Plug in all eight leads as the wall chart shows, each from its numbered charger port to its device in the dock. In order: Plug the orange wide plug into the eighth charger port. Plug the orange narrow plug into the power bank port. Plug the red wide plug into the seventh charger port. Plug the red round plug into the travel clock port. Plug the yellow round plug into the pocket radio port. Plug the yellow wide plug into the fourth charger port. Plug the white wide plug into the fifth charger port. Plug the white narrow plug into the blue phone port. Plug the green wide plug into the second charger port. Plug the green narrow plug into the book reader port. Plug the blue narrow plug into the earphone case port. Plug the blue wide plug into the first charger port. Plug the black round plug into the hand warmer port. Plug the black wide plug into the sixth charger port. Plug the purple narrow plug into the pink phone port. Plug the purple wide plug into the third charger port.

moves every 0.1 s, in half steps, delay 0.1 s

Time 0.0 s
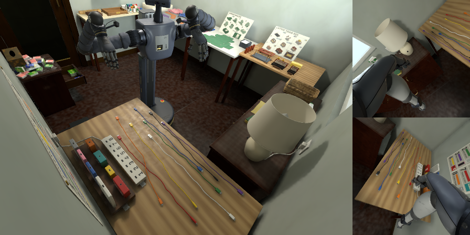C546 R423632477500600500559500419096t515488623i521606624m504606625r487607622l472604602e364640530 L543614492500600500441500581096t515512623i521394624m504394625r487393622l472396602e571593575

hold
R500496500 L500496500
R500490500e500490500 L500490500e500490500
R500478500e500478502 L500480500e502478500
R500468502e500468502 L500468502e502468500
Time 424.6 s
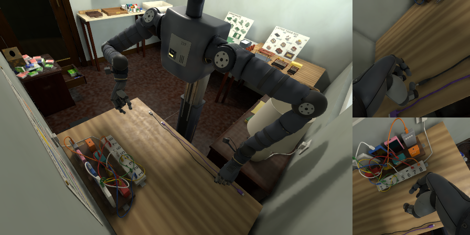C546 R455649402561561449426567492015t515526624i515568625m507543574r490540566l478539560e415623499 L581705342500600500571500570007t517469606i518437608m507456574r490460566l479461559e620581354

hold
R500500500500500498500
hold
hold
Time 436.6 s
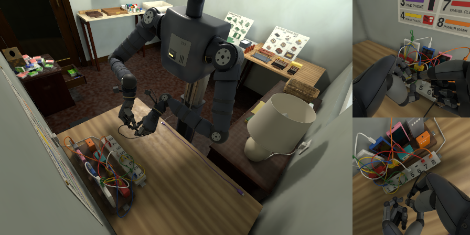C546 R465666387557556440427568494000t515539624i516555626m507545562r490543555l478542550e425635490 L468671384432573489498512599012t517473606i518434607m507457570r490459562l478460555e566647370

Li499500500m500499503r500500502l501501504
R498498502 L504502500r500500502l500500502
R483492511 L514506499
R467488518500498502500 L522512497r500501501
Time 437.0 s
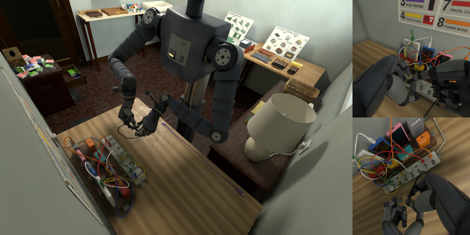C546 R464666388557556440427568494000t515539624i516555626m507545562r490543555l478542550e425635490 L469672384432573489498512599013t517473607i517434607m506456574r490459565l479461559e567647370

R463490512499492512500 L511514491500504496500
R466496502497484522500 L495512482497506492500r500501501
R466500494496480526500 L480508477497508488500
R461502490496478528500 L474508478497510486500
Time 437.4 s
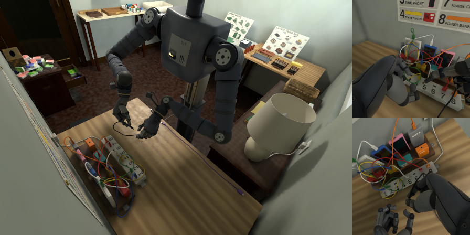C546 R457664390555561443421559487000t515539624i516555626m507545562r490543555l478542550e421632494 L470674382434575490501514599013t517473607i517434607m506456574r490460566l478461560e569645368

R457502489496478530500e478474497 L469506478495512486500e472486476
R455502491496478532500 L465504478495512484500
R453502491496478532500 L462502476495512484500
R453502491496478530500 L465502478497512486500
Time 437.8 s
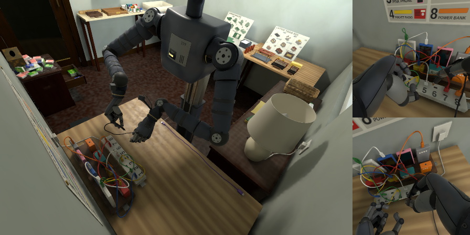C546 R447665388549571450413540472000t515539624i516555626m507545562r490543555l478542550e417627494 L464676377442582493511516598013t517473607i517434607m506456574r490460566l478461560e564643364

R455504489498478530500 L469502478497510488500
R455502489496478530500 L475504482497508490500
R455502491496478530500 L481502487497506492500
R451504489496478532500 L485500491498504494500
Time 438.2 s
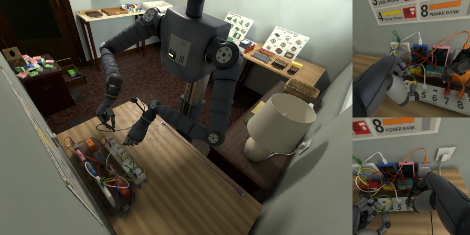C546 R437666385540580455412519456000t515539624i516555626m507545562r490543555l478542550e414623494 L458677373449586495519516597013t517473607i517434607m506456574r490460566l478461560e558641361

R433506486496478532500e484474501
R415508483496478530500e482470501
R409510482496480530500e484472499
R417514483496480528500
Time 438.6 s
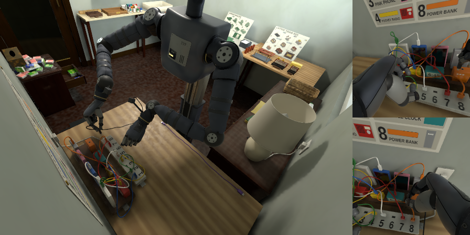C546 R421668382528587459419498442000t515539624i516555626m507545562r490543555l478542550e411617495 L456677372451587495521517596013t517473607i517434607m506456574r490460566l478461560e557640361

R435522486497484522500
R455534491499490516500
R480546495499494510500
R496548500
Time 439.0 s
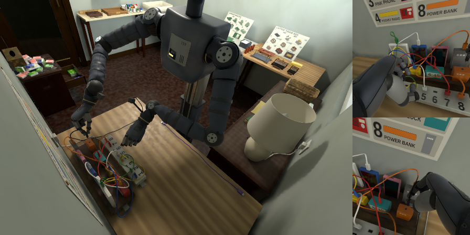C546 R408674379519590460427486434000t515539624i516555626m507545562r490543555l478542550e410615493 L456677372451587495521517596013t517473607i517434607m506456574r490460566l478461560e557640361

R502530500498498502500
L500500500
hold
hold
R500502502500502494500
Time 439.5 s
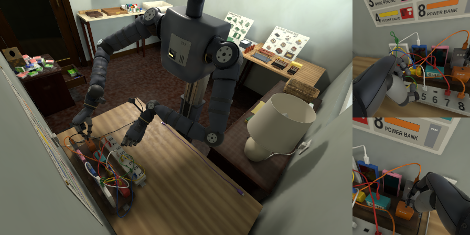C546 R408679379518590459428484433000t515539624i516555626m507545562r490543555l478542550e412619493 L456677372451587495521517596013t517473607i517434607m506456574r490460566l478461560e557640361

R500504502499502490500
R498506502499502488500
R498504500499500490500
R498506500500500494500
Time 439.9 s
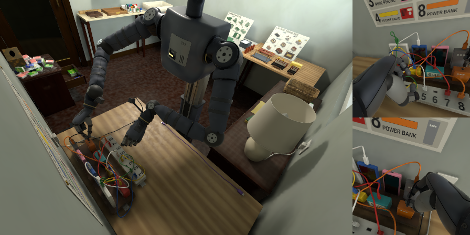C546 R409680379523588459426488434000t515539624i516555626m507545562r490543555l478542550e411618493 L456677372451587495521517596013t517473607i517434607m506456574r490460566l478461560e557640361

R500508500
R502510500
R502508500
R500508502
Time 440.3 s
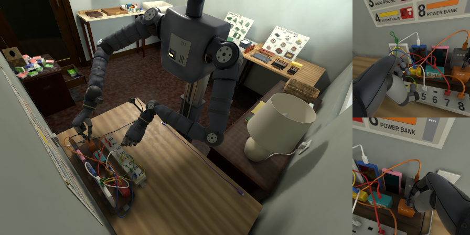C546 R409682379525587459426490434000t515539624i516555626m507545562r490543555l478542550e411619493 L456677372451587495521517596013t517473607i517434607m506456574r490460566l478461560e557640361

R500508502
R500508502
hold
hold
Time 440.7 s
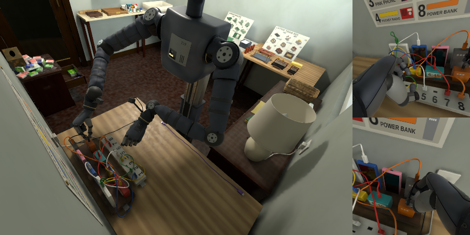C546 R409682380525587458426490433000t515539624i516555626m507545562r490543555l478542550e412619493 L456677372451587495521517596013t517473607i517434607m506456574r490460566l478461560e557640361

R500514502
R500520502
R500524504
R500526504
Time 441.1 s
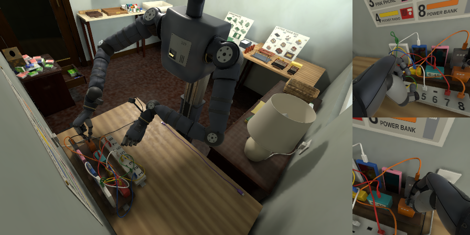C546 R409683379525587458426489434000t516539624i516555626m507545562r490543555l478542550e412620492 L456677372451587495521517596013t517473607i517434607m506456574r490460566l478461560e557640361

R500530504
R500532504
R500526504
hold
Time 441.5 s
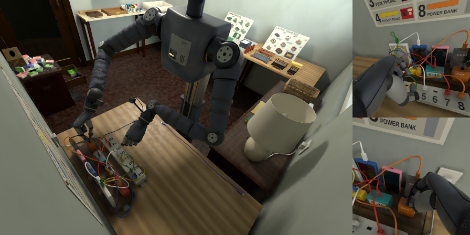C546 R409685379525587457426489433000t516539624i516555626m507545562r490543555l478542550e413621492 L457677372451587495521517596013t517473607i517434607m506456574r490460566l478461560e557640361

hold
hold
R500516502t499508498i501491497m500499501r500500501l500499501
R500510502t499497500i500502499m500500502r500498504l500500503
R500508500t499484500i499515500m500499505r500498507l501498506
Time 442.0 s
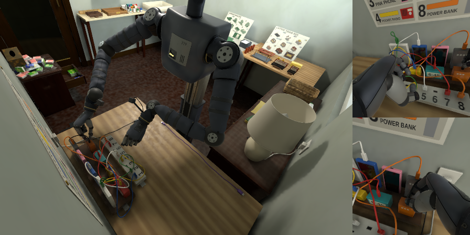C546 R409684379525587458426489434000t516539624i516555626m507545563r490543556l478542551e413621492 L457677372451587495521517596013t517473607i517434607m506456574r490460566l478461560e557640361

R500506500t499480500i499518499m500499507r500498508
Rt499483500i499517499
Rt500492500i500507500r500499503l500500502
Rt500498500i500502500m500500505r500500502
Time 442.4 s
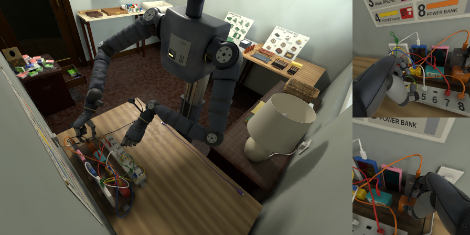C546 R409685379525587459426490434024t515520624i515574625m507544570r490540565l478540557e413621492 L456677372451587495521517596013t517473607i517434607m506456574r490460566l478461560e557640361

R498496502l500500502
R493482509e489482511
R489466519e483470521
R492454529l501499501
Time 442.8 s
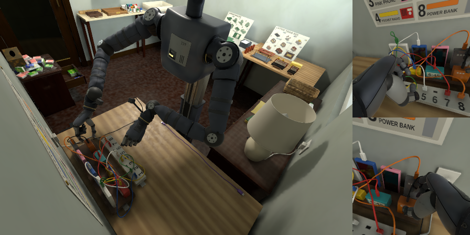C546 R408683381525587459426490434025t515519624i515574625m507544574r490541566l478540559e412619493 L456677372451587495521517596013t517473607i517434607m506456574r490460566l478461560e557640361

R494452536
R497448546
R497448550
R499456542
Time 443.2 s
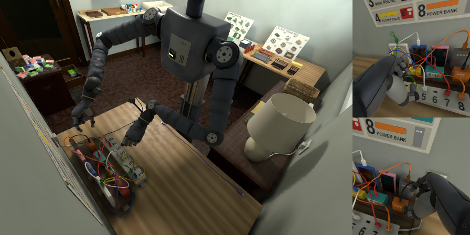C546 R406672389525588459426490434025t515519624i515575625m507544575r490540566l479539560e409612501 L456677372451587495521517596013t517473607i517434607m506456574r490460566l478461560e557640361

R500468530
R499484516
hold
R502500500
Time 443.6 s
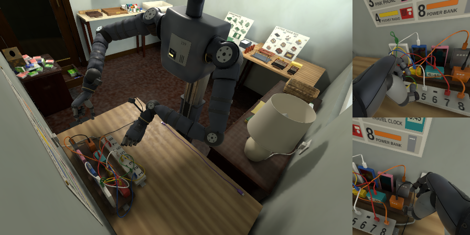C546 R406666395525587459426490434025t515519624i515575625m507544575r490540566l479539560e408607509 L456677372451587495521517596013t517473607i517434607m506456574r490460566l478461560e557640361

hold
R500500500 Li500500501
Lt500502504i499496506
Lt500512514i497484515
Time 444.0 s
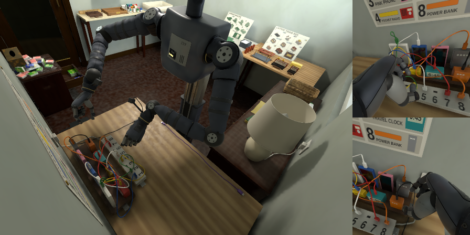C546 R406666395525587459426490434025t515519624i515575625m507544575r490540566l479539560e408607509 L456677372451587495521517596013t517473607i517433608m506456574r490460566l478461560e557640361

Lt500525517i498470515
Lt499532511i499468508
Lt499525503
Lt498513499i501492499
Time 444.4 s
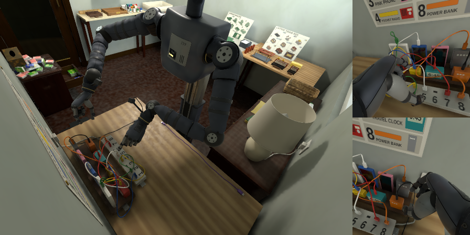C546 R406667395525587459426490434025t515519624i515575625m507544575r490540566l479539560e408607509 L456677372451587495521517596061t517503625i515398624m506456574r490460566l478461560e557640361

Lt498506499
hold
hold
Rt500497501i500504501
Rt500487502i499515502
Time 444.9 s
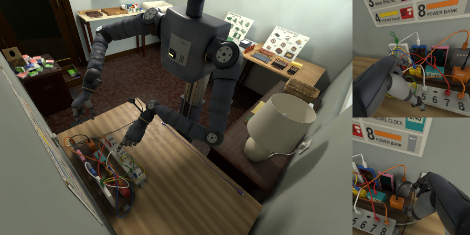C546 R406667395525587459426490434025t515519624i515575625m507544575r490540566l479539560e408607509 L456677372451587495521517596072t515513623i515394624m506456574r490460566l478461560e557640361

Rt500477500i500523500
Rt500475498i500522498
Rt500482497i501516497
hold
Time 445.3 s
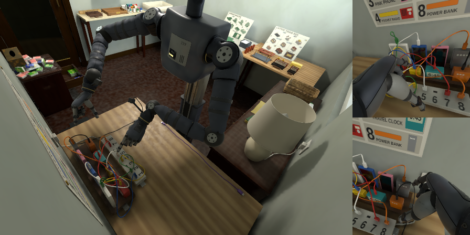C546 R406667395525587459426490434064t515493625i515601625m507544575r490540566l479539560e408607509 L456677372451587495521517596072t515513623i515394624m506456574r490460566l478461560e557640361

hold
hold
hold
R519506517502510500500t500510501i499493501 L502494504506500498500t500491502i500506502
R538514534504522498500t500516500i499488501e515522521 L505486510514500495500t500485502i500511502e497492490
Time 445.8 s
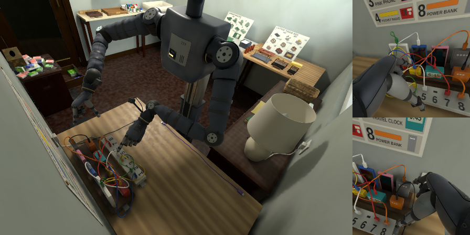C546 R406667395525588459425490434070t515489623i515604624m507544575r490540566l479539560e408607509 L456677372451587496521516596072t515512623i515395624m506456574r490460566l478461560e557640361

R553518545506532498500t500514498i500488500e520530523 L509478513522500495500t500486501i500512501
R559518550508536497500t500510493i500493498e523534519 L509474515526498494500i499511500
R564520552508538497500t500511486i500491487e525538514 L509474515528498492500i499510499
R564522552508538497500t501510486i501488483e526540506 L507474516528498492500i500511500
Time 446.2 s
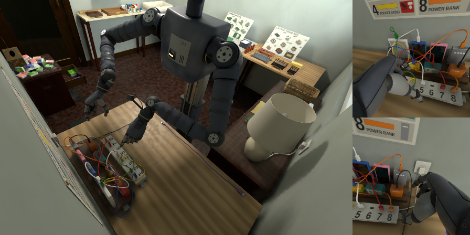C546 R417670405517589458412494453044t515508619i515589624m507544575r490540566l479539560e412613514 L458672375454588510520500598047t515496627i515410626m506456574r490460566l478461560e557639359

R564522552508538497500t501512490i501490486e528544500 L509476515528498492500t500498498i500511500
R564522552508538497500t501511496i501490494e530548494 L509474517528498494500t500491499i500512500
R564522552508538497500t500502498i500498498e533552490 L509476517528498494500t500489500i500512500
R564520554508538497500t500502498i500496498m500500498r500500498l500500499e537554488 L509476515528500492500t500488500i500506500
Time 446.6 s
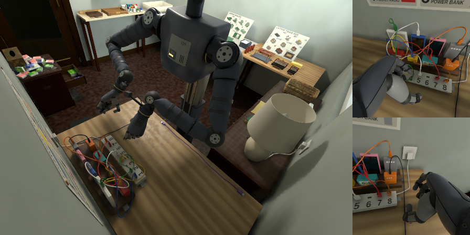C546 R430675416506591459402497479021t516522607i516574608m507544575r490540566l479539560e418622515 L460667380458587527518479596034t515490624i515425625m506456574r490460566l478461560e556638358

R564522554510540497500t500501500i500496500m499500500r500499500l501500500e543556485 L509476515528500492500t500489500i500505500
R564524552510538497500t501502500l500500501e547556483 L509474515528498492500t500490500
R561530548508538497500t501502500m500500501r500500501l500500501e551554483 L509474515528498494500t501500500i500505499
R559538548508536497500i500498499r500501500 L507476516528498494500t500496499i501508498m500500498r500500498l500500498
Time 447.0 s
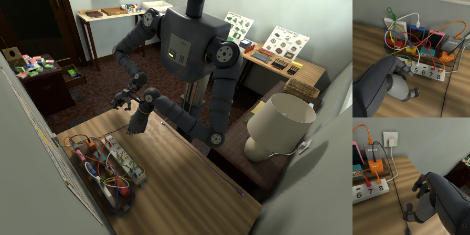C546 R442679428497593463400500507019t517523606i517570608m506544574r490540566l479539560e426633512 L462662384462581544515459590018t515477624i515432626m507456574r490460566l478461560e556637357

R559556548508528497500t500503499i501496498m500500497r500501498l500500498 L509478515528498492500t499500500i500501500m499500500r500499500l501500500
R559574548506522500500t499499500i500499500m500499500r500500499l500500499 L509478517528498492500t500495500i500502500r500500499l501500500
R557584546504518500500t500500501i500501501m500500501r500500501e584540533 L507478516526498494500t500499501i499496501m500500501r500500501l500500501
R551584545504516498500t500500501r500500501l500500501e599538546 L507482514522500495500t500497500i500501500
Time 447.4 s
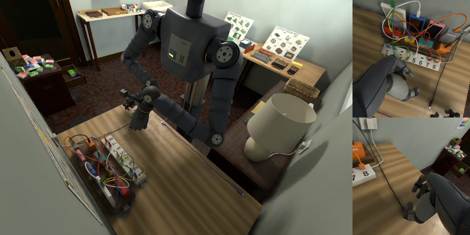C546 R454692438491594468404500527016t517525606i517568607m506543573r490540565l478539559e438642513 L464656388464572559512441580014t515475624i515435625m506456574r490460565l479461559e555637357

R543570537504512498500e587526540 L507486510516500495500t500499500i500497500
R530550526502510500500e564516526 L504490506510500497500i500498500
R515526513e535506514 L500496502506500500500
hold
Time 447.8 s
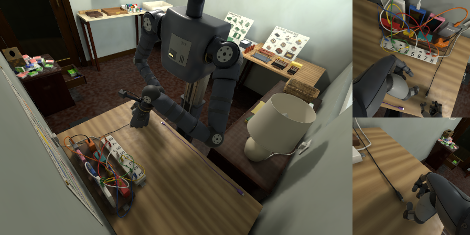C546 R462706446489595471406500535016t517525607i517569608m506544575r490540566l478539560e456648521 L465653390466567566510433573014t515474624i515433625m506456574r490460566l478461560e555638357

hold
hold
hold
hold
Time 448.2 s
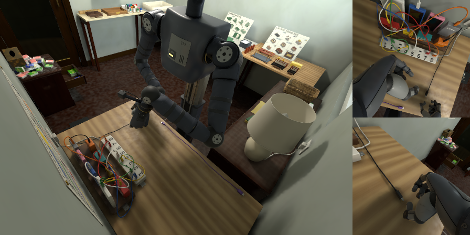C546 R462706446489595471406500535016t517525607i517569608m506544575r490540566l478539560e457649522 L465654390466566567510432573015t515474624i515432625m506456574r490460566l478461560e555638358

R497518488500510500500e525512488
R493536478500518500500e549522479
R495538478502518500500e549522477
R497528484500512500500e535516482
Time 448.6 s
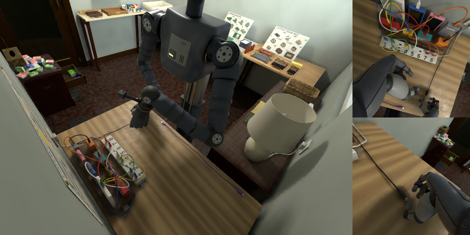C546 R461711443487595472410500543016t517525607i517569608m506544575r490540566l478539560e462651519 L465654390466566567510432573015t515474624i515432625m506456574r490460566l478461560e555638358

R497524490500506500500e525510488
R496522494e520506495
hold
R500504498
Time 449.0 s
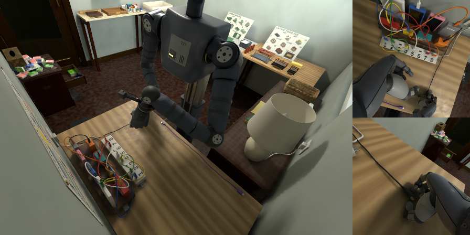C546 R460716441486595473411500546016t517525607i517569608m506544575r490540566l478539560e468653517 L465653390466566567510432573015t515474624i515432625m506456574r490460566l478461560e555638358

hold
R500500500
Rt500504500i500496500
Rt501505500i501495500
Ri501495500
Ri500495500
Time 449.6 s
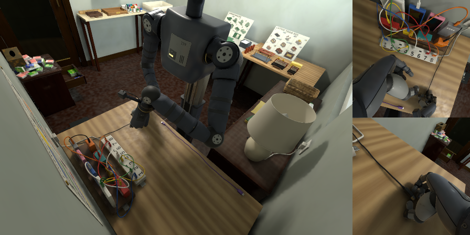C546 R460716441486595473411500546011t517528606i518566608m506544575r490540566l478539560e469653517 L465654390466566567510432573015t515474624i515432625m506456574r490460566l478461560e555638358

Ri500495500
Rt500502500i501495500
Rt500503500i501495500
Rt500504500i501495500
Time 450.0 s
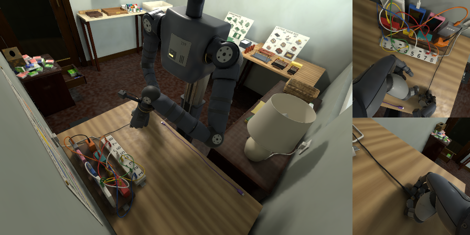C546 R460716441486595473411500546006t518531606i518560608m506544575r490540566l478539560e469653517 L465653390466566567510432573015t515474624i515432625m506456574r490460566l478461560e555638358

Ri500495500
Rt500503500i500495500
Rt500502498i500496497m500500499r500500499l501500499
Rt501507495i502492494m500500497r500500497l501500497
